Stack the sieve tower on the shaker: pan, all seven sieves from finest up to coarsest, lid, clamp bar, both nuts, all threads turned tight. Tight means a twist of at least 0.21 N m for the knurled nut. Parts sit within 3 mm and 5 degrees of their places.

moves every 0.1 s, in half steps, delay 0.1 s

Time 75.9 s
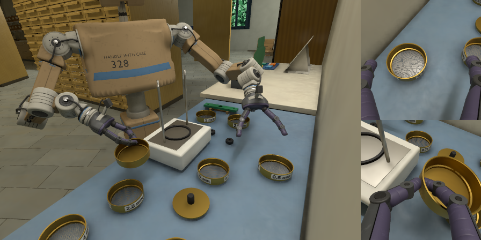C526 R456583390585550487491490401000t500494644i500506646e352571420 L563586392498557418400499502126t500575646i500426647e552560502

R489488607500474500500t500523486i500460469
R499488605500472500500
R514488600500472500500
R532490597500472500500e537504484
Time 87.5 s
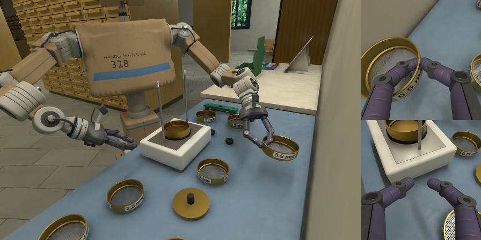C526 R455585384571558540549500413018t500482646i500517646e364539391 L559588379503552414400509501000t500505645i500493646e546562494

B503485527
L496496502 B504479538
B506473548
B508469557
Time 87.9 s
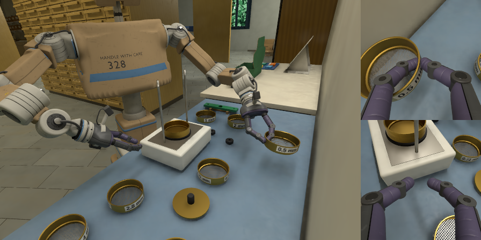C526 R461585381566558548559500419018t500482646i500517646e370539378 L565588388513552415401509490000t500505645i500493646e539562501

B509465564
B510462569
Lt500475484i500539471 B511460573
B511459575
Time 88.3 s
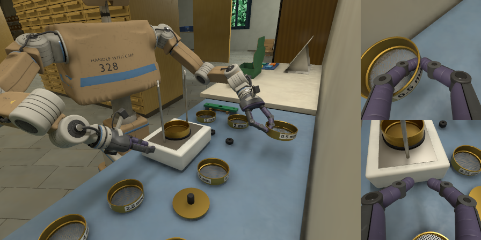C526 R473585377555558561574500433018t500482646i500517646e384539355 L572588406530552420405509470000t500505645i500493646e524562511

B511458576
B511458577
B511460574
B510462570
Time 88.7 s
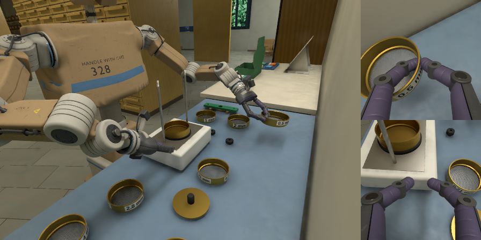C526 R486585376539557572588500452018t500482646i500517646e405539335 L576588427548552429415509449000t500505645i500493646e505562518

B509465563
B508469556
B506474547
B504481536
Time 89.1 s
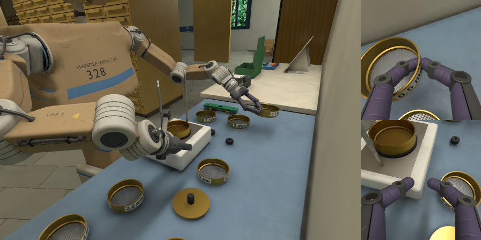C526 R496585377526557578595500468018t500482646i500517646e423539323 L576588443559552438425509435000t500505645i500493646e490562520

B503486526
B502492514
hold
hold
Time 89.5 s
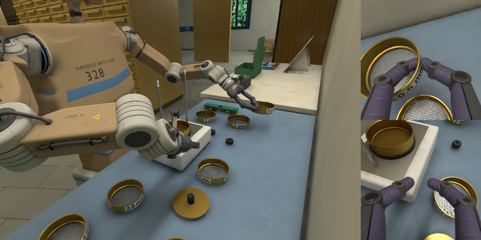C526 R499585378522557579596500473018t500482646i500517646e428539320 L576588448562552441428509431000t500505645i500493646e486562521

R497496503
hold
hold
R516506497498500496500
R536518493498498494500
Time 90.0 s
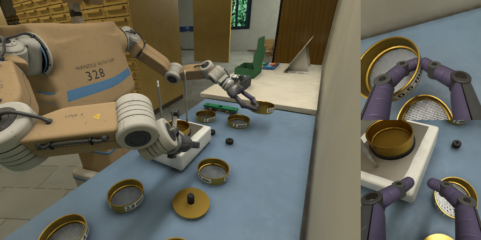C526 R499585378523558579596500472018t500482646i500517646e429538321 L576588448562552441428509431000t500505645i500493646e486562521

R543532493498498490500
R538542497497498488500
R519540503496496491500
R502534506498496494500
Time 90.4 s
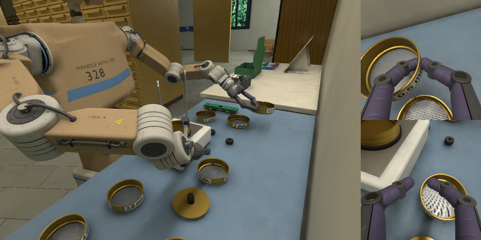C526 R508593377525557579597493475018t500482646i500517646e438538328 L576588448562552441428509431000t500505645i500493646e486562521

R495518504
hold
R496498502
hold
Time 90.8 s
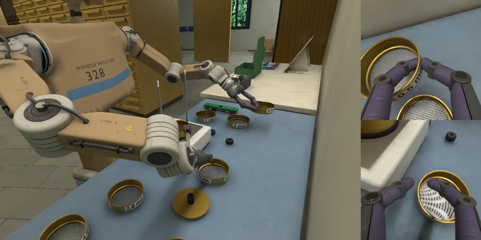C526 R508597377524557579597491476018t500482646i500517646e438539329 L576588448562552441428509431000t500505645i500493646e486562521

R496500502
R496514506
R497530508
R499536507
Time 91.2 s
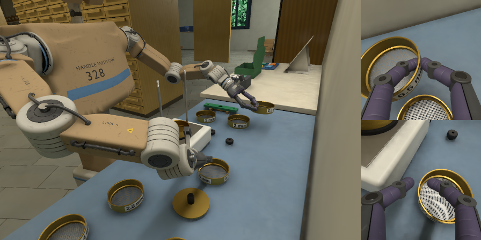C526 R508601378524557579597492476018t500482646i500517646e439540331 L576588448562552441428509431000t500505645i500493646e486562521

R498538505
R496532502
R496526500
R496514502
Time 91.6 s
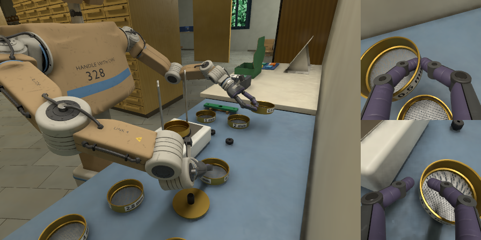C526 R508609378524557579597491476018t500482646i500517646e442542336 L576588448562552441428509431000t500505645i500493646e486562521

hold
hold
Rt500505500i500495500
hold
R494498502t500505500
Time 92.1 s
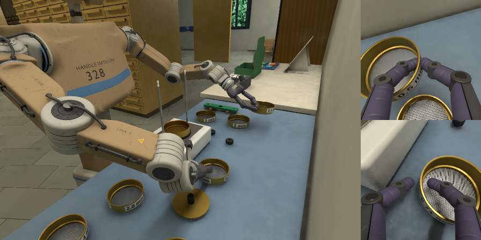C526 R508610378524557579597491476014t500485646i500515647e442543336 L576588448562552441428509431000t500505645i500493646e486562521

Rt500505500i500495500
Rt500505500i500495500
Rt500505500i500495500
Rt500505500i500495500
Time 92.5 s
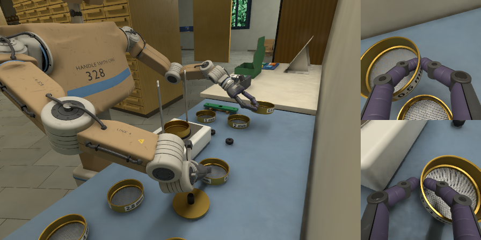C526 R508610379524557578597491476002t500491646i500510647e442543336 L576588448562552441428509431000t500505645i500493646e486562521

Rt500501500i500499500
Rt500510495i500484492
Rt500520487i500469480
Rt500527482i500461471
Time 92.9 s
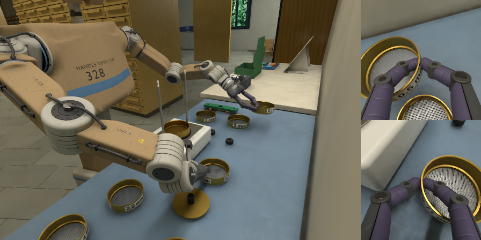C526 R508610378524557578597491476000t500494645i500507646e442543336 L576588448562552441428509431000t500505645i500493646e486562521

hold
Rt500525484
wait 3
R494494502
R493492503
hold
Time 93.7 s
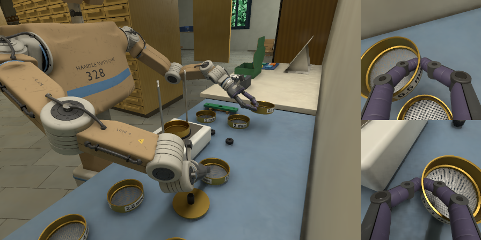C526 R508610379524557578597491476000t500495645i500507646e442543335 L576588448562552441428509431000t500505645i500493646e486562521

hold
hold
R496486502
R494470502
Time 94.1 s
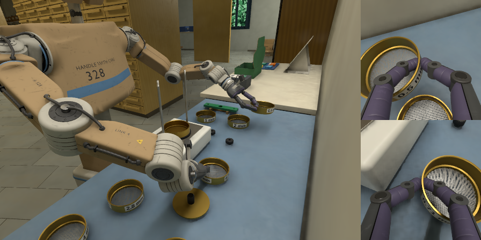C526 R508609379524557578597492476000t500495645i500507646e441543335 L576588448562552441428509431000t500505645i500493646e486562521

R494440502
R494414502
R494412502
R494424502
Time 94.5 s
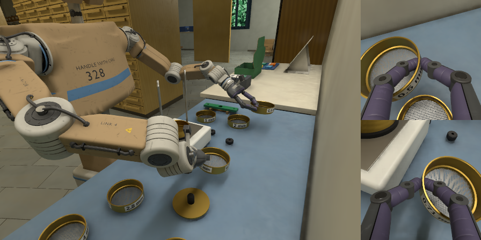C526 R508594379525557578597491476000t500495645i500507646e437539328 L576588448562552441428509431000t500505645i500493646e486562521

R496454502
hold
hold
hold
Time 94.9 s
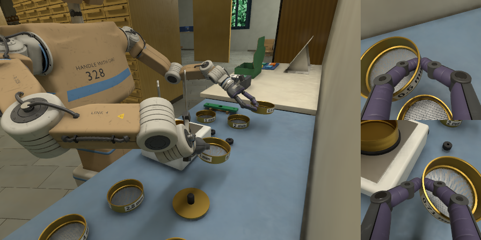C526 R508588379524557578597492476000t500495645i500507646e437537326 L576588448562552441428509431000t500505645i500493646e486562521

Lt500476485i500539470
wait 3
R499496503
hold
hold
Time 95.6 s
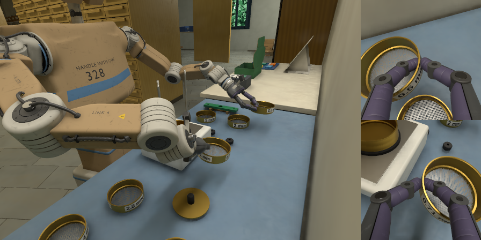C526 R508588379524557579597492476000t500495645i500507646e437537327 L576588448562552441428509431000t500505645i500494646e486562521

R496498500499500498500
R496494500 L496492502
R496482502e507484506 L498482501e498492486
R496470502e509472511 L498470501e494482476
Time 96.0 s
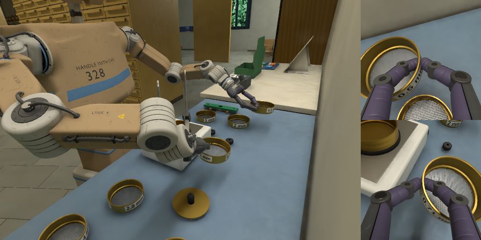C526 R508587379525557578597491476000t500495645i500507646e437536326 L576587448562552441428509431000t500505645i500494646e485561520

R496458502e510462513 L498458501e494470476
R496448502e509458511 L496448500e496464480
R496446502e508456510 L496446502e499462481
R494452502e508458510 L498452501e499462483
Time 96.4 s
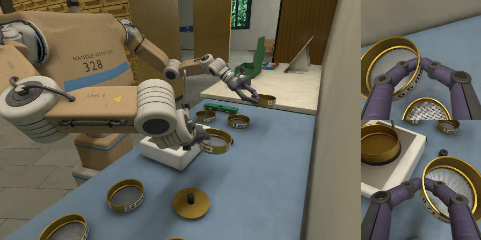C526 R508577379525557578597491476000t500495645i500507646e437528328 L576577448562551441428509431000t500505645i500494646e484555516

R496456502e509458511 L498456501e499460487
R496456502e509456511 L498456501e499460487
R494456502e508456510 L496456502e499460487
R494460502e508458510 L496458502e499460487
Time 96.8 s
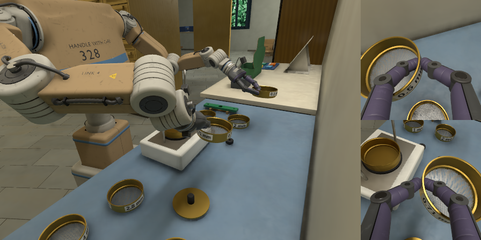C526 R508568379525557578597491476000t500495645i500507646e438520329 L576568448562552441428509431000t500505645i500494646e483546514

R496456502e508454510 L497456499e499458487
R496454502e508452510 L498454501e499458487
R495456504e509456511 L496456502e499460487
R495456504e509456511 L496456500e498460486
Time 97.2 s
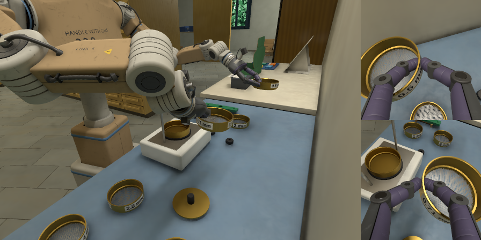C526 R508559379525557578597491476000t500495645i500507646e438511330 L576559448562551441428509431000t500505645i500494646e482538512

R496456502e509454511 L496458502e498460486
R496464500e510456513 L498466501e498460486
R494480502e510470513 L497480499e497474484
L496490502e499490487
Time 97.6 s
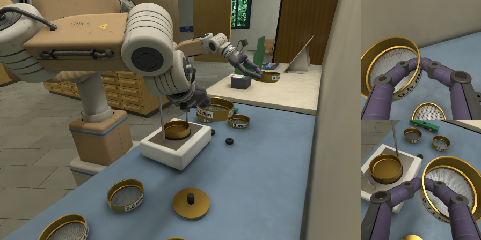C526 R508552379525557578597491476000t500495645i500507646e439503332 L576552448562552441428509431000t500505645i500494646e481531509

hold
Rt500524485i500461471
hold
hold
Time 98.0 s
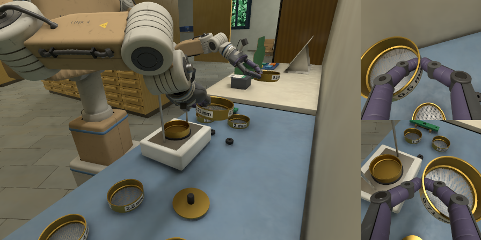C526 R508553379525557578597491476000t500495645i500507646e439503332 L576552448562552441428509431000t500505645i500494646e480531508

L463500505500504500500
L430504508500510500500
L410506512500514500500
L399510512500516500500
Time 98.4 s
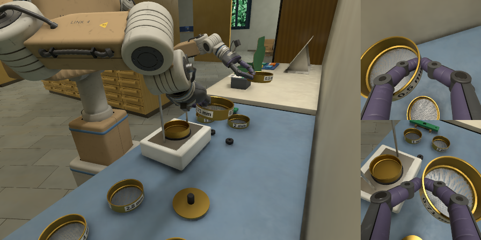C526 R508553379525557578597491476000t500495645i500507646e439503332 L563554449559552438424509436000t500505645i500494646e473537512

L398510510500516500500
L396510511498516501500
L396510511498518501500
L394512510500518500500
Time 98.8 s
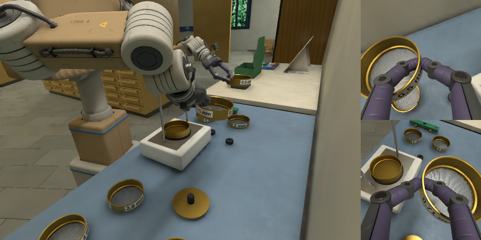C526 R508553379525557578597491476000t500495645i500507646e439503332 L541557451551551431417509445000t500505645i500494646e459544519

L395512509500518500500
L395510509498518501500e451504558
L397510509499520503500
L395512509499522503500
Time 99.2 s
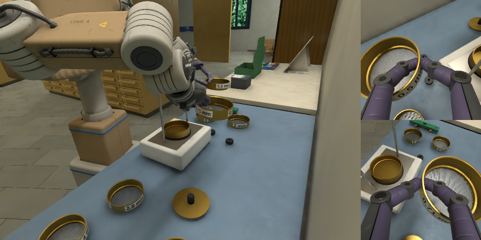C526 R508552379525557578597491476000t500495645i500507646e439503332 L518560453541552425411508456000t500505645i500494646e446546529

L398510506498522501500e450492551
L395510503500522500500e449488554
L393512499500524500500
L397512493498526501500
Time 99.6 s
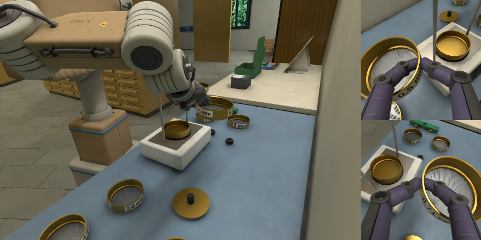C526 R508552379525557578597491476000t500495645i500507646e439503332 L495563454529552420405508471000t500505645i500494646e434544539

L399512482499530503500
L407512470499532503500e495496509
L418516450498534501500e516502497
L432518431500532500500e531512470
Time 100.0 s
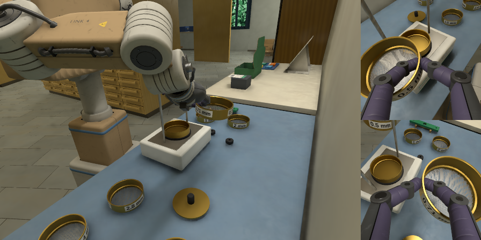C526 R508552379525557578597491476000t500495645i500507646e439503332 L474566446509552415400507494000t500505645i500494646e430544541

L460520415501522502500e534524436
L486520406501512502500e530528416
L514522409501498502500
L533524419500486500500
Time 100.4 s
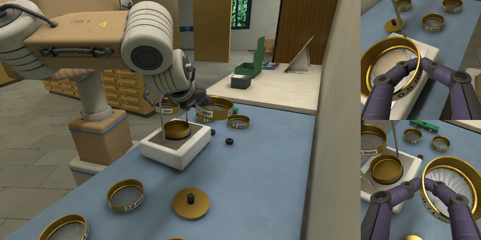C526 R508553379525557578597491476000t500495645i500507646e439503332 L471572427500552415400505503000t500505645i500493646e435549525

L537522439500482500500
L531520461500484500500
L521512483
hold
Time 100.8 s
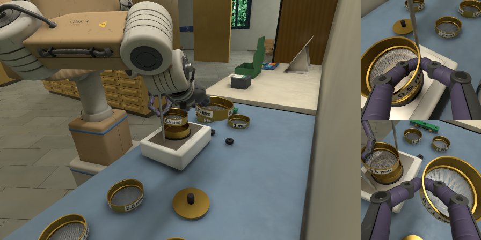C526 R508552379525557578597491476000t500495645i500507646e439503332 L477576417508552415400505494000t500505645i500494646e433551515

hold
L499498503500498500500
hold
hold
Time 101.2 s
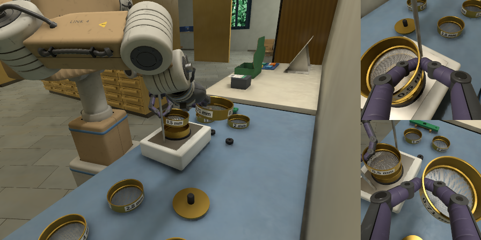C526 R508552379525557578597491476000t500495645i500507646e439503332 L478576417509552415400505493000t500505645i500494646e433551515

L496506502501498497500
L494516502503500497500
L494518502
L497516503
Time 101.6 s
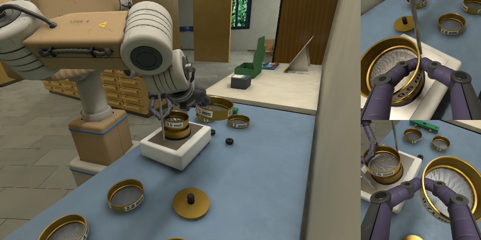C526 R508552379525557578597491476000t500495645i500507646e439503332 L477580417509553416400506493000t500505645i500494646e432551515

L499512503
L501508502
L503506501
L505508502
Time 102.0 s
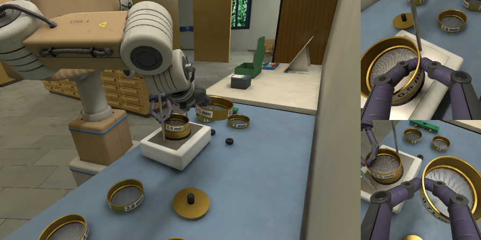C526 R508552379525557578597491476000t500495645i500507646e439503332 L477582417509553416400506493000t500505645i500494646e431551515

L503510503
L502514504
R499496503 L501512502
L498502501
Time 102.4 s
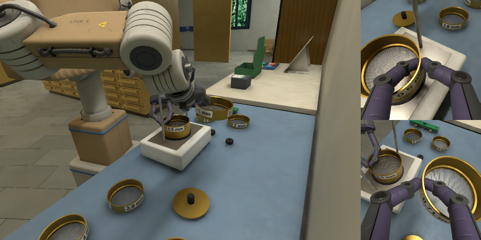C526 R508552379525557578597491476000t500495645i500507646e439503332 L478585417509553415400506493000t500506645i500494646e431551515

hold
Rt500523486i500461470 L494500502t500481490i500531479
Lt500493497i500512494
Lt500501500i500499500
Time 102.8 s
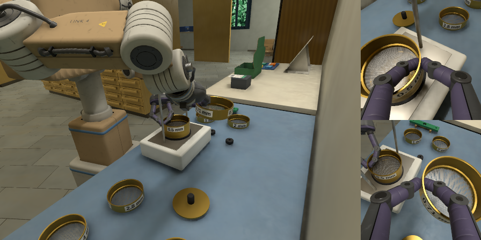C526 R508552379525557578597491476000t500494645i500507646e439503332 L478585417510553415400506493000t500506645i500493646e431551515

Lt500503500i500497500
Lt500505500i500496500
Lt500508501i500494500
Li500494500
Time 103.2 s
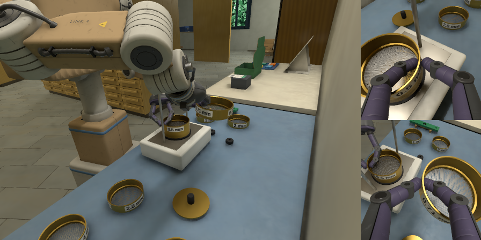C526 R508552379525557578597491476000t500494645i500507646e439503332 L477585417509553416400506493006t500511645i500489646e431551515

Li500496500
Li500499500
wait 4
L499498503
hold
hold
hold
R481476523500498500500 L499488503
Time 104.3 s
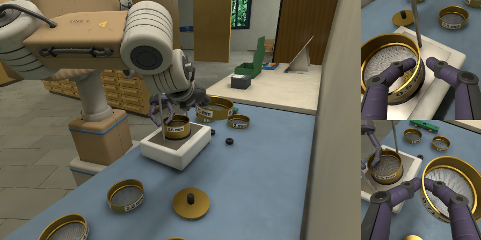C526 R508552379525557578597491476000t500494645i500507646e439503332 L477585417509553416400506493014t500515646i500485646e431551515

R467456544500496500500e472514475 L499476503
R456444560500494500500e472502469 L499464503
R449438569500492500500e477488471 L500458504500498500500t500502500i500498500
R446438573500492500500e485482476 L507458523499494503500
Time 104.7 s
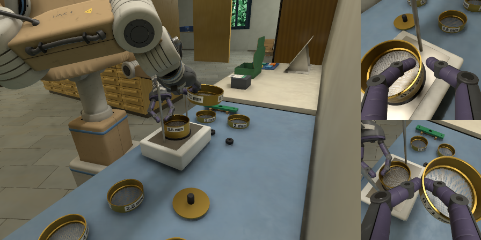C526 R500542390521558579598491480000t500494645i500507646e432504326 L478579417510553416401506492014t500516646i500485646e432551515

R442440574503492501500e495488487 L518464547499490503500
R440446575503492501500 L531482569499482503500
R437454577503494501500 L541500582499476503500
R432470576501498502500 L547516586502472504500
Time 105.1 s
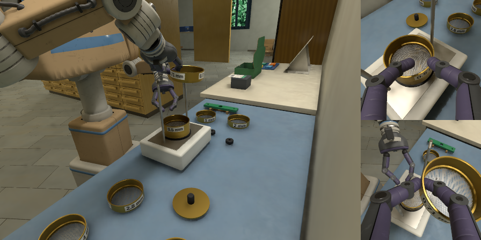C526 R487531406517558580598492484000t500494645i500507646e430504324 L484575431519553417402504479018t500517646i500483646e430549524

R429488573501504502500 L552526582502470504500
R432520566501514502500 L552532578502470504500
R439544556502524499500 L553534575503468503500
R459556541502530499500 L550534572503468503500
